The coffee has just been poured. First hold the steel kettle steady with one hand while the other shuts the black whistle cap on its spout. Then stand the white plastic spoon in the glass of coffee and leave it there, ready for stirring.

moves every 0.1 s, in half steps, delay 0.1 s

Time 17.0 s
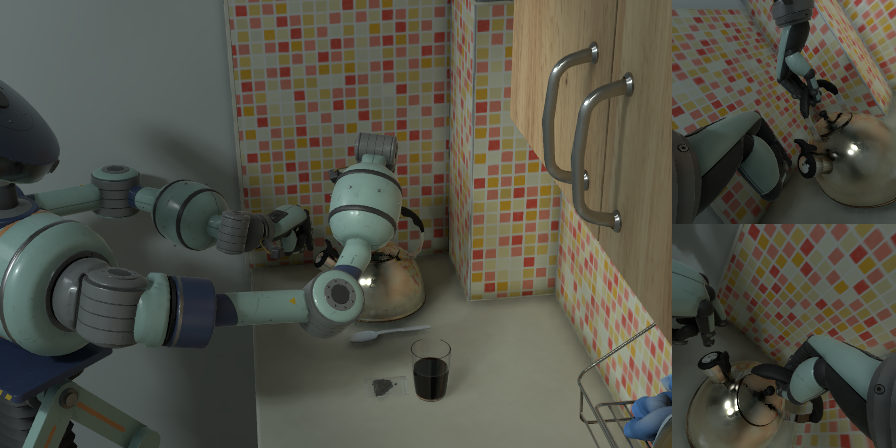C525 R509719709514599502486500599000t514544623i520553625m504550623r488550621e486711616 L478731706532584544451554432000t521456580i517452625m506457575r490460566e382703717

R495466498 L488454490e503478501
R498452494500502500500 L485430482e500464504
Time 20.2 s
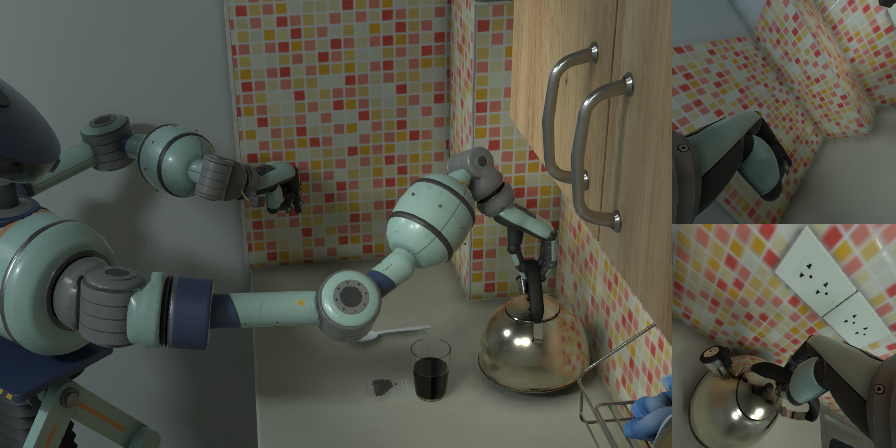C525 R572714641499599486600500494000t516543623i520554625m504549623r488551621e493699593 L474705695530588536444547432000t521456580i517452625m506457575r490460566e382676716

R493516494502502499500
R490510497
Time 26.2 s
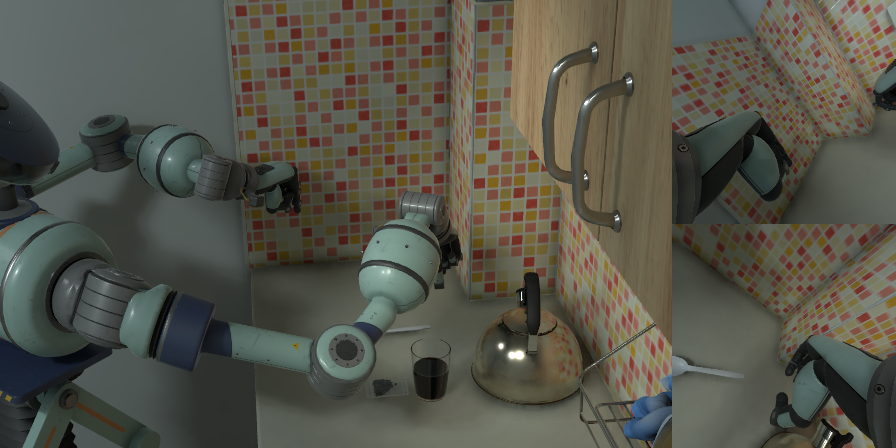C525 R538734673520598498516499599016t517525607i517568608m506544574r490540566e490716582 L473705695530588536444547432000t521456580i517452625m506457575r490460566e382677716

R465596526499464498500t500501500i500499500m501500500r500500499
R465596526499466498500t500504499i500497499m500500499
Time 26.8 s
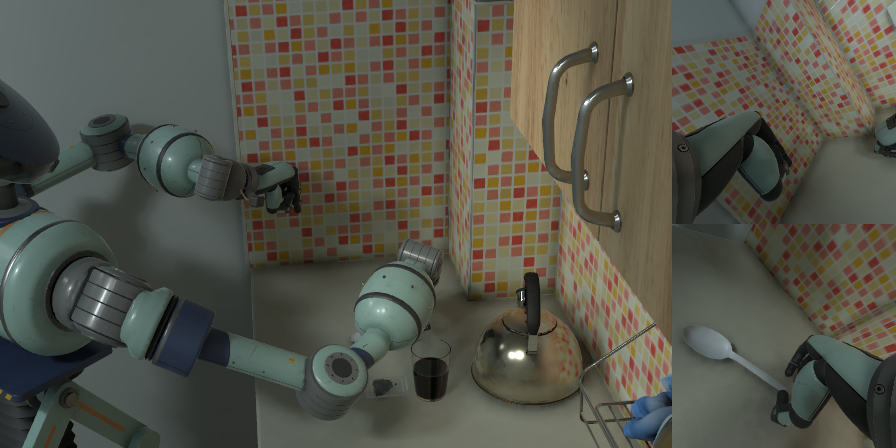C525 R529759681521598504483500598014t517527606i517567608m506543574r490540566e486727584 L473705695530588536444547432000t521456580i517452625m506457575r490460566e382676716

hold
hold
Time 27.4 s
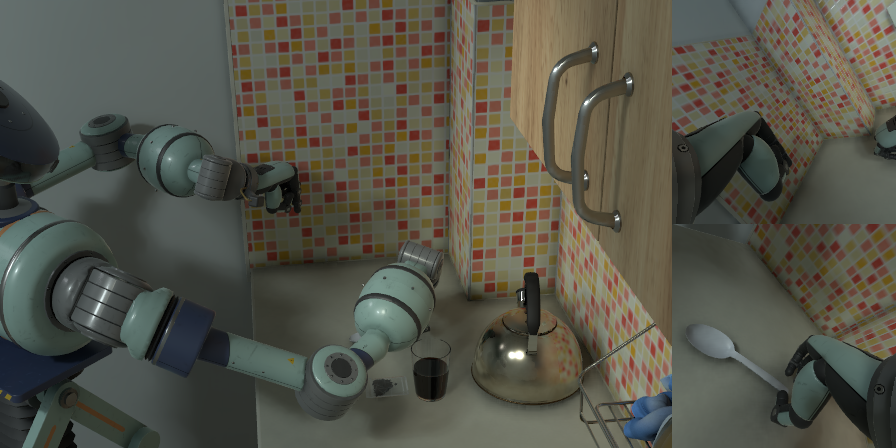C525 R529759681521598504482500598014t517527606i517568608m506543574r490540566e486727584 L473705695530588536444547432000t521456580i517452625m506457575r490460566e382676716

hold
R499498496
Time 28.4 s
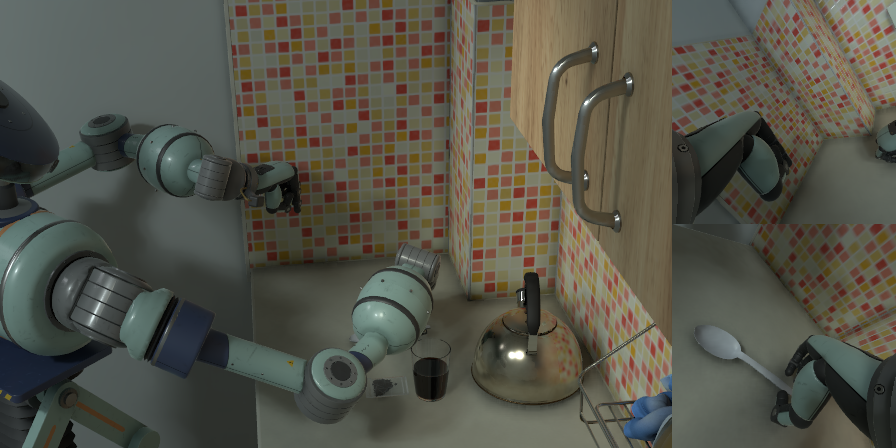C525 R527761680521598504481500598014t517527606i517568608m506543574r490540566e486728583 L473705695530588536444547432000t521456580i517452625m506457575r490460566e382676716

R497510497
R497510497
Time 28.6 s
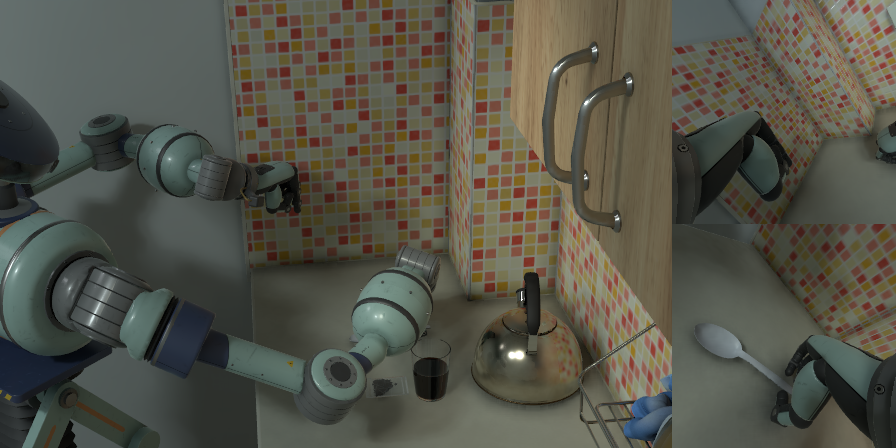C525 R527762681521598504481500598014t517527606i517568608m506543574r490540566e486728583 L473705695530588536444547432000t521456580i517452625m506457575r490460566e382676716

R497510497
R497510497
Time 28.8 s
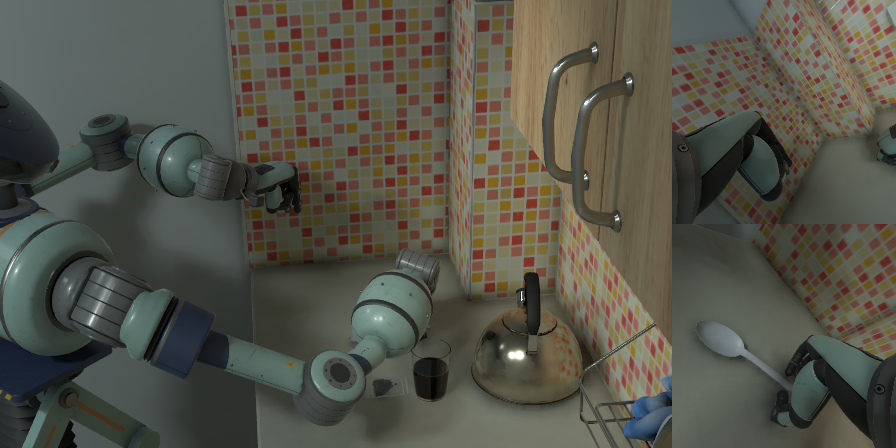C525 R527763681521598504481500598014t517527606i517568608m506543574r490540566e486729583 L473705695530588536444547432000t521456580i517452625m506457575r490460566e382676716

R497498497 L497498499
R497496497
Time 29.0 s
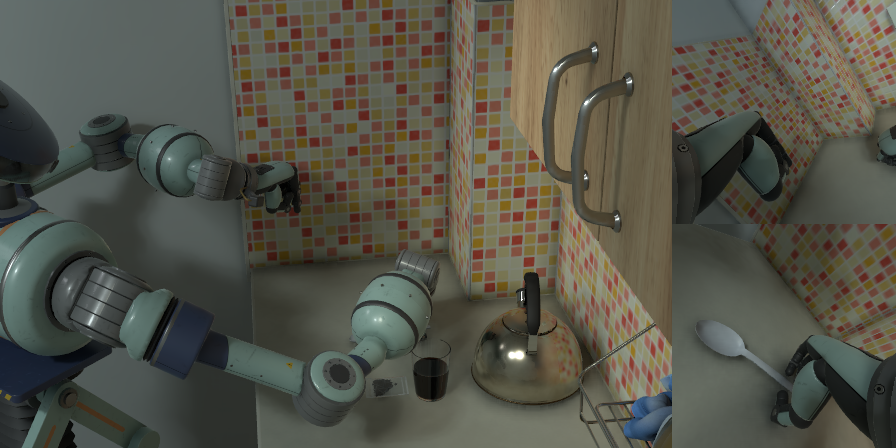C525 R527763681521598504481500598014t517527606i517567607m506543574r490540566e485729583 L473705695530588536444547432000t521456580i517452625m506457575r490460566e382676716

Ri500500501
hold
hold
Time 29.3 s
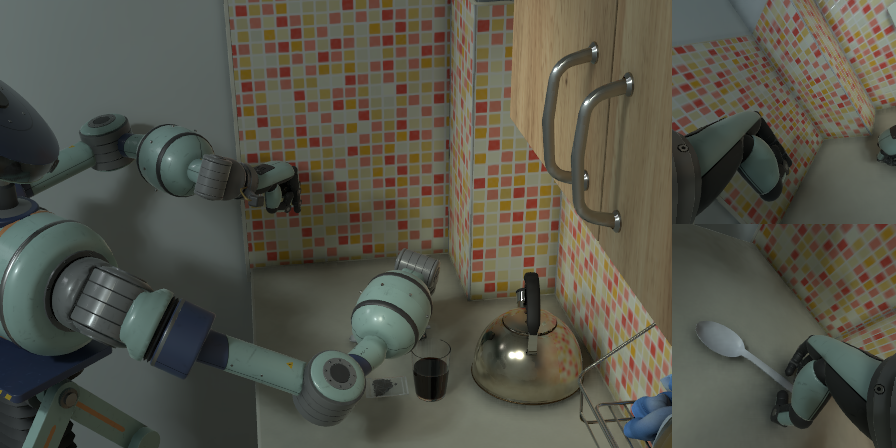C525 R527763681521598504481500598014t517527606i517568608m506543574r490540566e485729583 L473705695530588536444547432000t521456580i517452625m506457575r490460566e382676716

hold
Rt500502500i500498500
Rt501505500i501495500
hold
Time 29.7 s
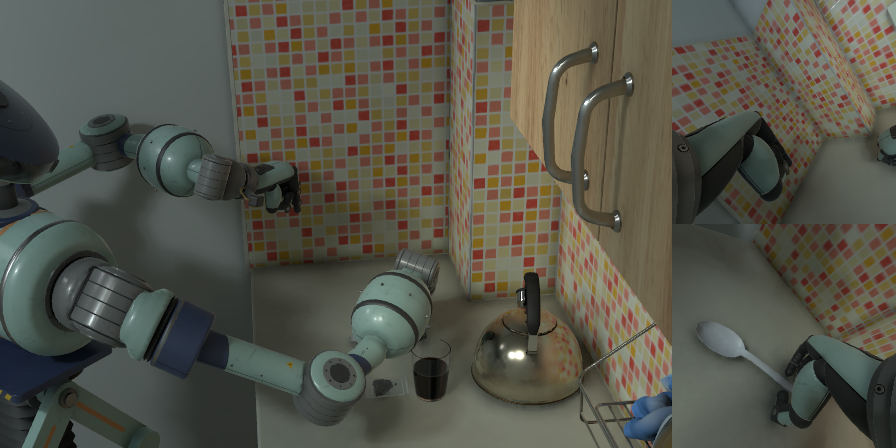C525 R527763681521598504481500598014t517527606i517567608m506543574r490540566e485729583 L473705695530588536444547432000t521456580i517452625m506457575r490460566e382676716

Ri500495500
Ri500495500
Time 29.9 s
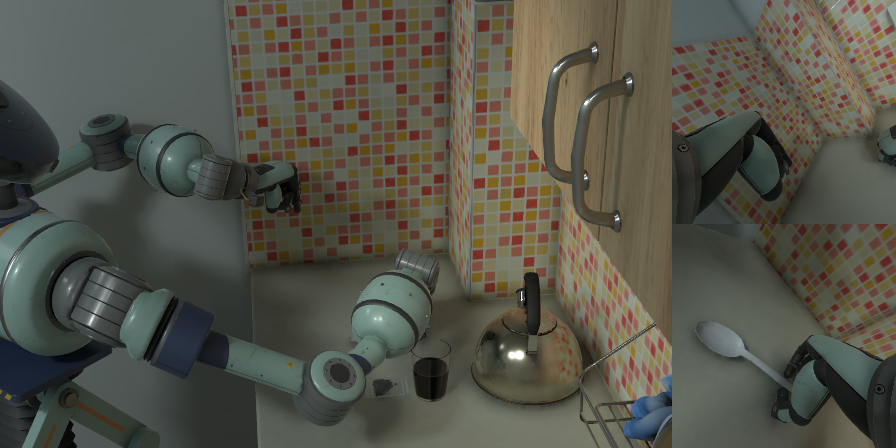C525 R527763681521598504481500598008t518531606i518563608m506543574r490540566e485729583 L473705695530588536444547432000t521456580i517452625m506457575r490460566e382676716

Rt500501500i501495500
Rt500502500i501495500
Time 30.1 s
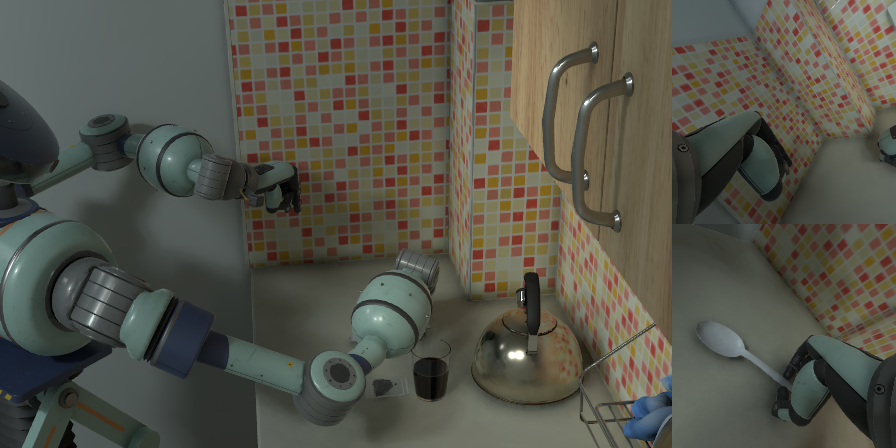C525 R527763681521598504481500598005t518532606i518560608m506543574r490540566e485729583 L473705695530588536444547432000t521456580i517452625m506457575r490460566e382676716

Rt500503500i501495500
Rt500504500i500495500
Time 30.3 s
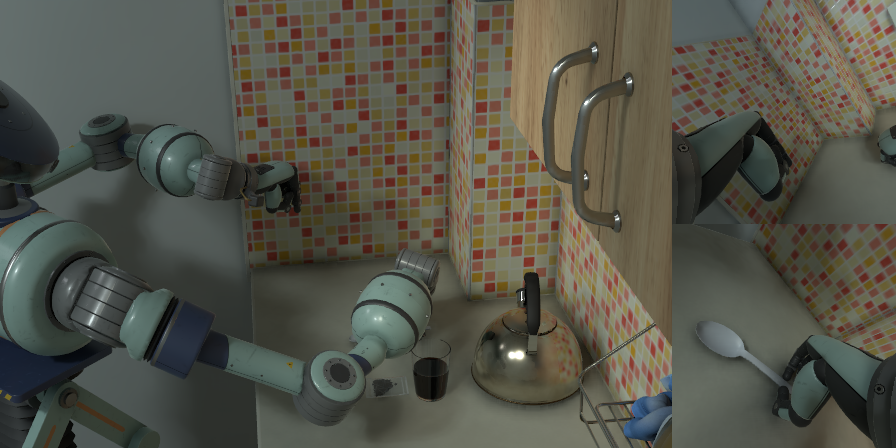C525 R527763681521598504481500598003t518533607i519557608m506543574r490540566e485729583 L473705695530588536444547432000t521456580i517452625m506457575r490460566e382676716

Rt500500499i500499499
R499500496t500502498i500497498m500500498r500500499
Ri501497497m500500497r500500497
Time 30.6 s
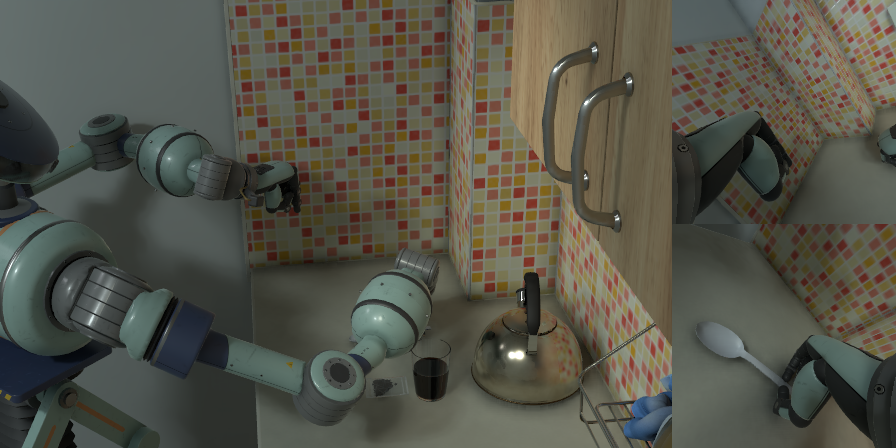C525 R527763681521598504481500598002t518533607i519556608m506543574r490540566e485729583 L473705695530588536444547432000t521456580i517452625m506457575r490460566e382676716

R499500496t501504498i501496498m500500497
Rm500500497r500500497
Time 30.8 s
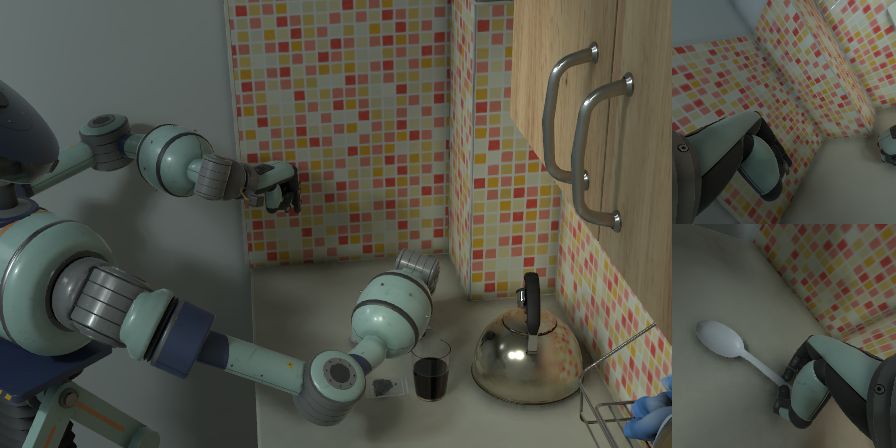C525 R527763680521598504481500598000t517534606i519556607m506544572r490540564e485729583 L473705695530588536444547432000t521456580i517452625m506457575r490460566e382676716

Rt500504499i500496499m500500497r500500497
Rm500500497
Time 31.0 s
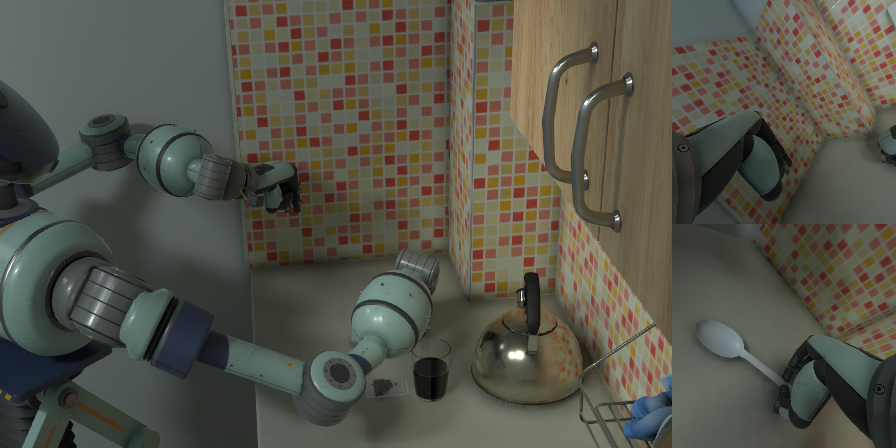C525 R527763680521598504481500598000t518534606i519556607m506544570r490540562e485729583 L473705695530588536444547432000t521456580i517452625m506457575r490460566e382676716

Rm500500497r500500497
R499502498
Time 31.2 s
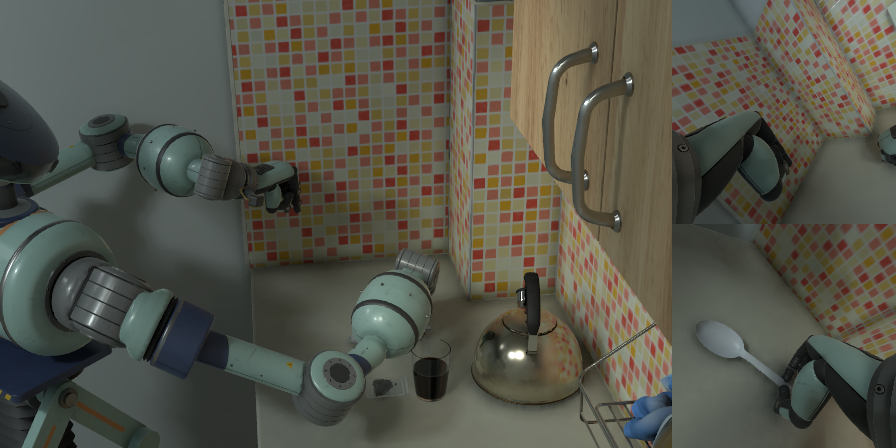C525 R527763680521598504481500598000t517534606i519555607m506544568r490540561e485729583 L473705695530588536444547432000t521456580i517452625m506457575r490460566e382676716

Rt501504498m500500497r500501497
hold
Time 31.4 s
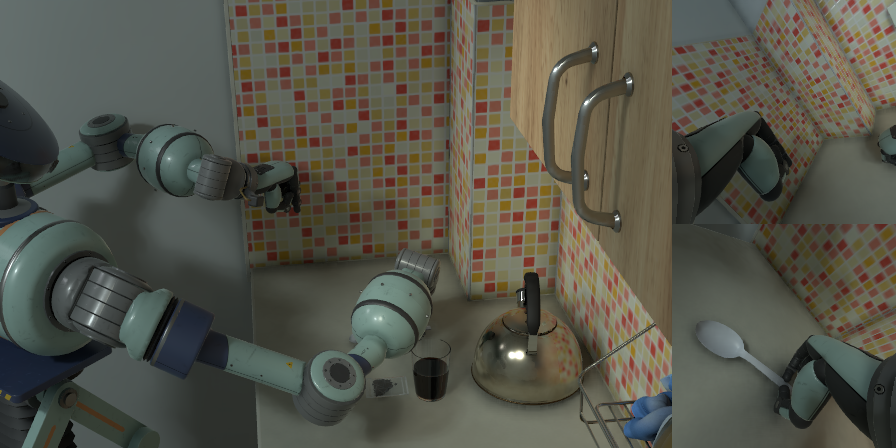C525 R527763680521598504481500598000t517534606i519555607m506544566r490541559e485729583 L473705695530588536444547432000t521456580i517452625m506457575r490460566e382676716

hold
R497488499m500501498r500501499
R499476498
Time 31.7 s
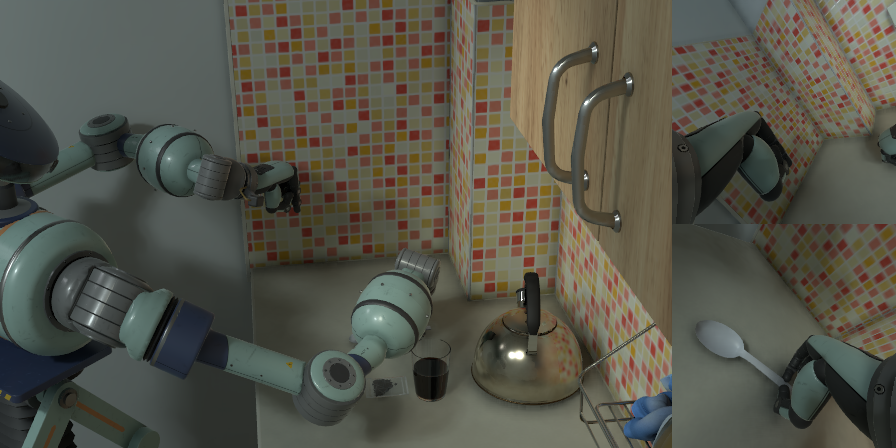C525 R527763680521598504481500598000t517534606i519555607m506544565r490541557e485729583 L473705695530588536444547432000t521456580i517452625m506457575r490460566e382676716

R500468496502498499500t501503498r500501499
R499462492503498497500t500502499i500498500m500500501r500500501
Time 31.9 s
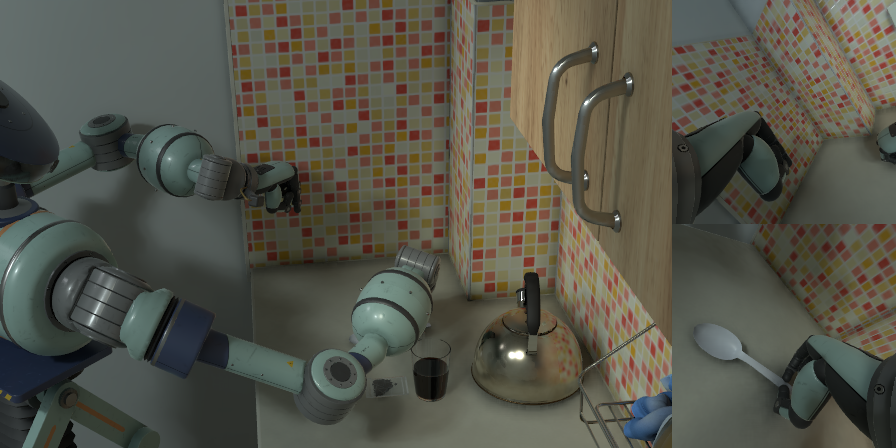C525 R527761681520598503481501598000t518534606i519555607m506545563r490542557e486728583 L473705695530588536444547432000t521456580i517452625m506457575r490460566e382676716

R501446485506496489500i500499500m500500503r500500502
R503428475509492484500r500499503
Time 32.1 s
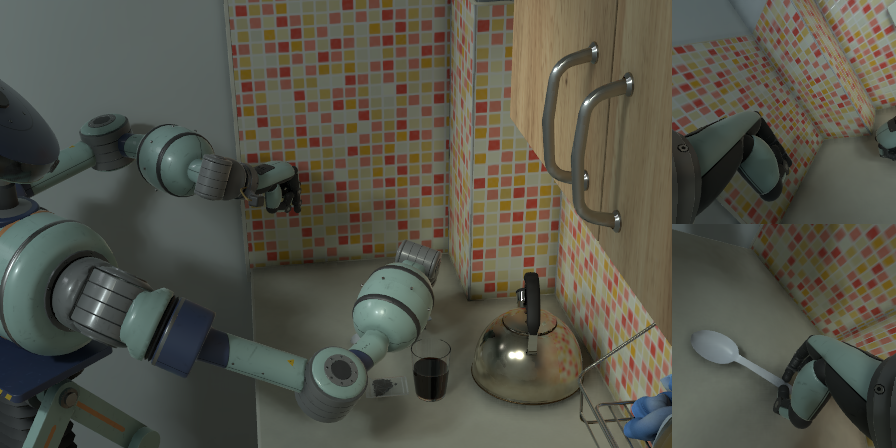C525 R527757680521598505480500598000t518534607i519555607m506545563r490542556e486727583 L473705695530588536444547432000t521456580i517452625m506457575r490460566e382676716

R507414467509488479500m500500503
R508406465510488477500
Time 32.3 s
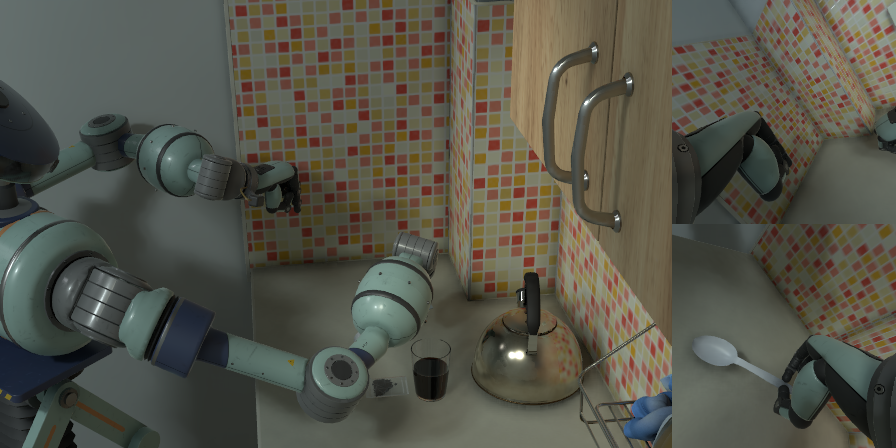C525 R528750678527596508477498597001t517534607i519555608m506544565r490542558e487725579 L473705695530588536444547432000t521456580i517452625m506457575r490460566e382676716

R508406465512488476500
R509404462512486476500
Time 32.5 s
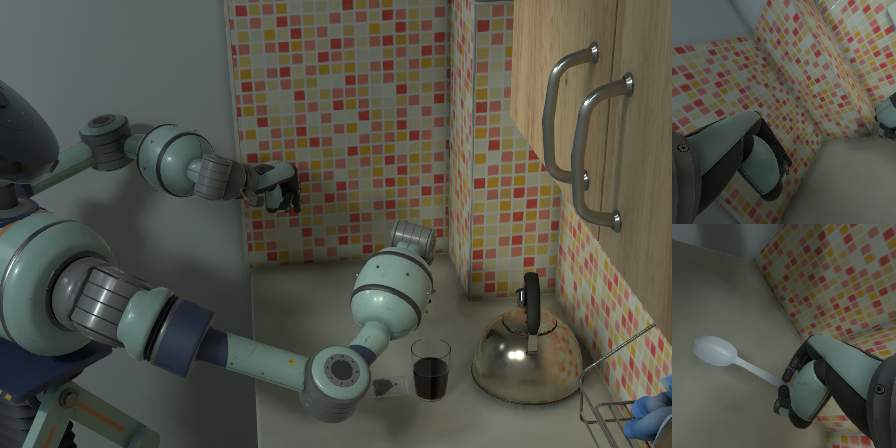C525 R529740675535593513472497596001t517534607i519555608m506544567r490541559e488721575 L473705695530588536444547432000t521456580i517452625m506457575r490460566e382676716

R510408458512484476500
R510410453513484473500
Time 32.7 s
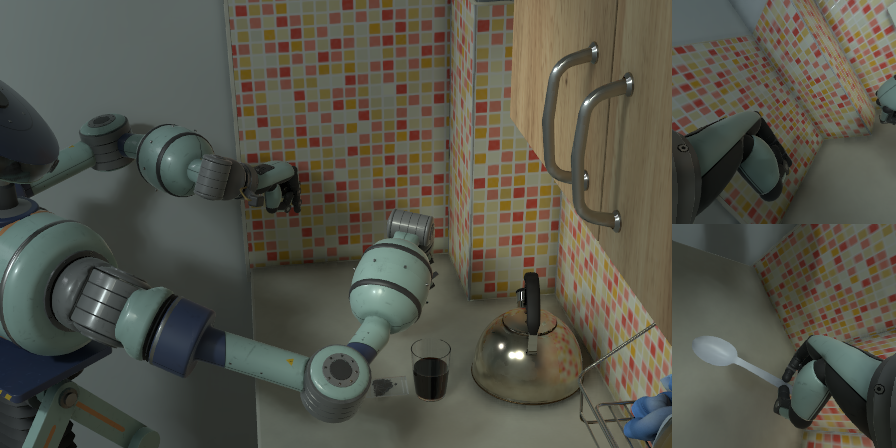C525 R531730671542588519467495594001t517534607i519555608m506544567r490541559e488718570 L473705695530588536444547432000t521456580i517452625m506457575r490460566e382676716

R513416446516484468500
R518426435517482466500
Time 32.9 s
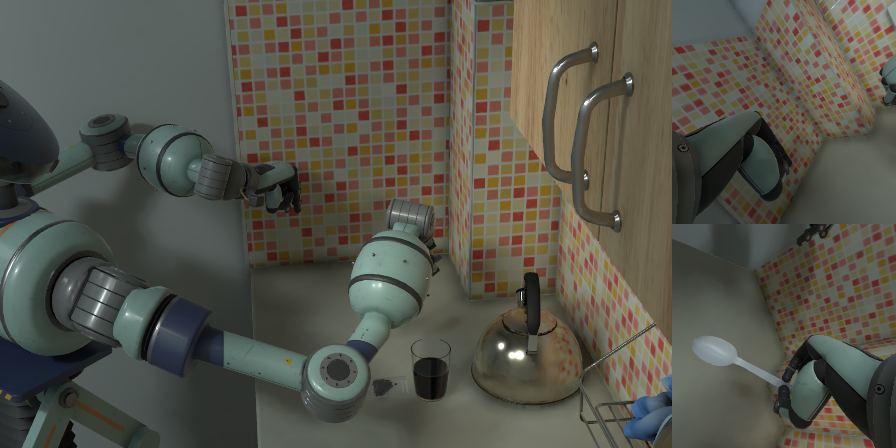C525 R532720667550583526461494592001t517534607i519555608m506544567r490541559e488715565 L473705695530588536444547432000t521456580i517452625m506457575r490460566e382676716

R523440425518480463500
R522460419519480465500
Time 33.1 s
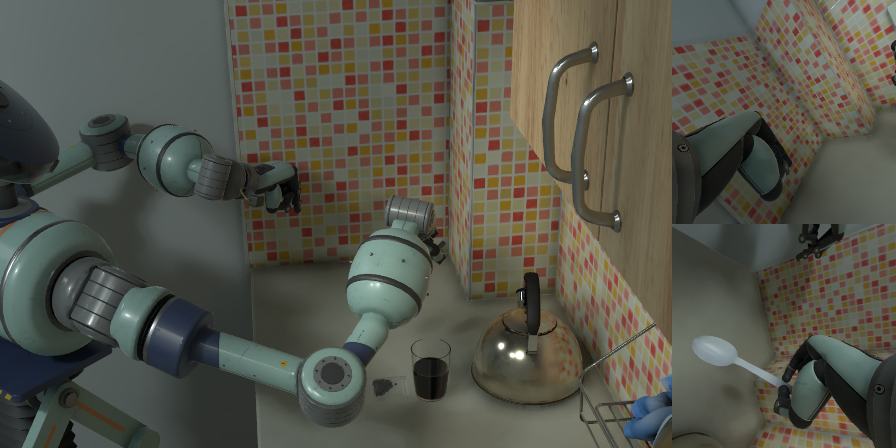C525 R534711661558574535454494589001t517534607i519555608m506544567r490541559e487711557 L473705695530588536444547432000t521456580i517452625m506457575r490460566e382676716

R517480427515484471500e476468437
R511492440508488477500e481490462
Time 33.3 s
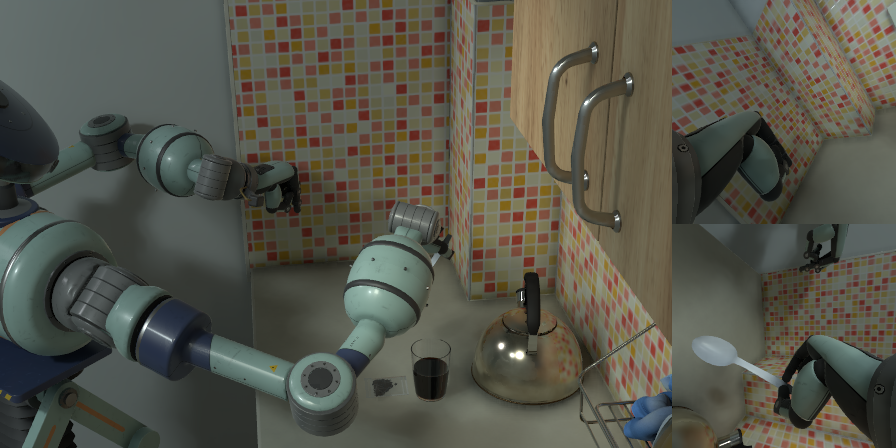C525 R537706654564563544447495584001t517534607i519555608m506544567r490541559e483707547 L473705695530588536444547432000t521456580i517452625m506457575r490460566e382676716

R505498453508490482500e490526491
R504502460509490484500e490542495
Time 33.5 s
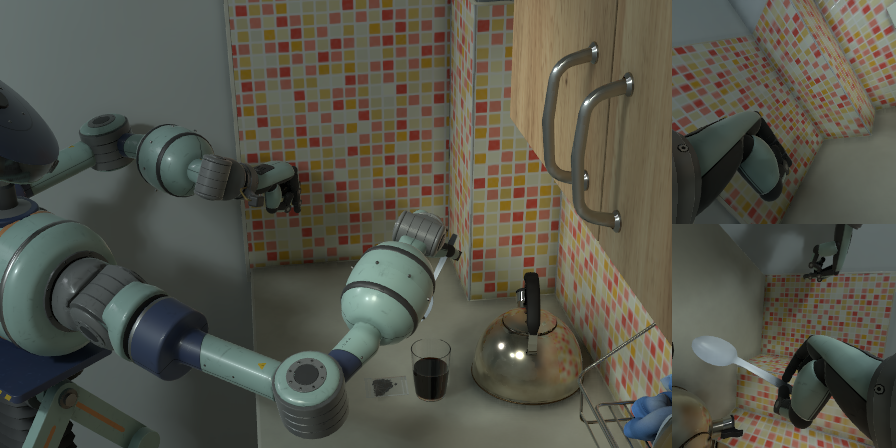C525 R539704648567555550442497582001t517534607i519555608m506544567r490541559e480702540 L473705695530588536444547432000t521456580i517452625m506457575r490460566e382676716

R504498460511490483500e493532498 L499500498
R506492459511490483500e494530502
